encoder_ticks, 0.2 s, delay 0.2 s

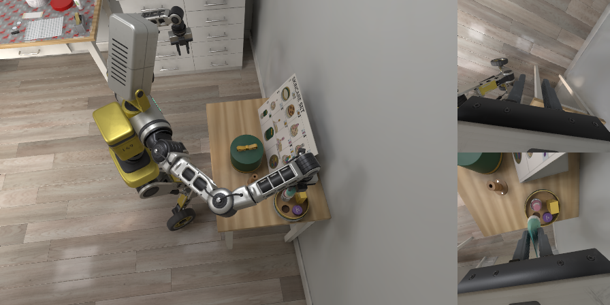R joints 125 78 -108 70 -89 108 -72, 384 -571 240, 0 1 -100, 89 -45 -1, 17. L joints 97 70 -83 108 97 -102 -69, 400 336 191, 0 0 -100, 96 -30 0, 34. Torso joints 324. Base. Camera 1 -734 1200, 24 39 -89, 84 -54 -1
3476,2939,820,2846,1039,3281,1224,17,3157,2847,1102,3274,3151,885,1265,34,324,0,0,2048

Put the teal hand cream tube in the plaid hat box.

3385,2986,798,2850,1034,3169,1177,11,3157,2847,1101,3274,3150,884,1265,34,324,0,0,2048
